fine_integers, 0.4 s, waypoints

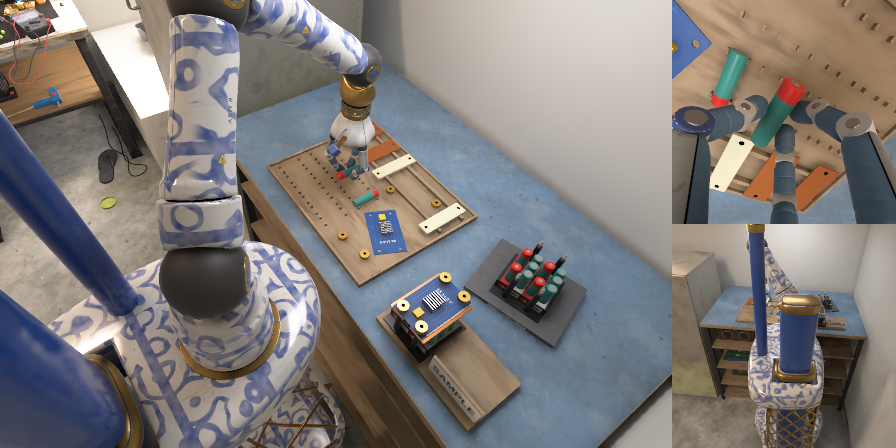R 463 201 924, -7 0 -100, 7 100 0, 18, tips 0 -23 147, 11 7 146, -12 8 146. Base. Camera 16 -317 1597, 38 48 -79, 79 -61 2
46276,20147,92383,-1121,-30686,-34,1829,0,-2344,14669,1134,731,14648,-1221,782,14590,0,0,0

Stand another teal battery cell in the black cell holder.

41275,26001,92907,-1017,-27717,-141,1441,0,-1994,14594,1136,432,14548,-1223,583,14591,1,-15,-1
